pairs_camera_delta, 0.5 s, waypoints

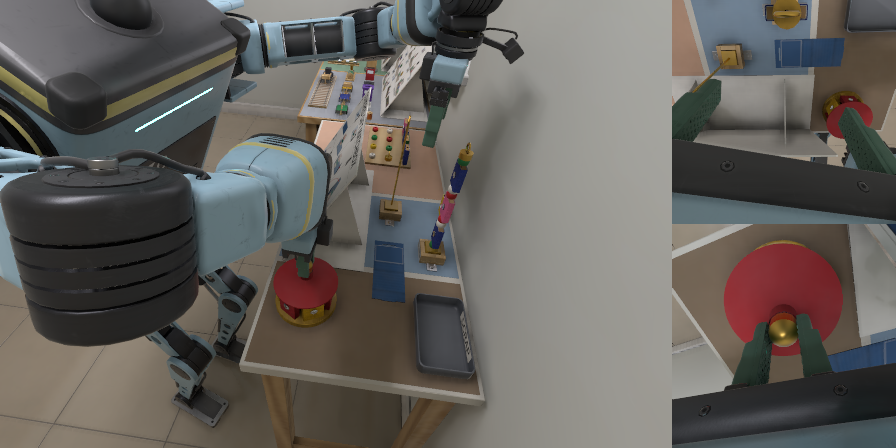R -56 76 643, -5 73 68, 22 -66 72, 25. L 180 -179 617, -5 73 68, -37 62 -70, 110. Base. Camera 614, 5 -73 -68

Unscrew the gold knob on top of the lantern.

R: position x=-2 y=+4 z=+2 rotation rx=+3.0 ry=-49.3 rz=-46.2 grip=-25 | L: position x=+0 y=+0 z=+0 | base forward=+0 left=+0 turn_left=+0.0
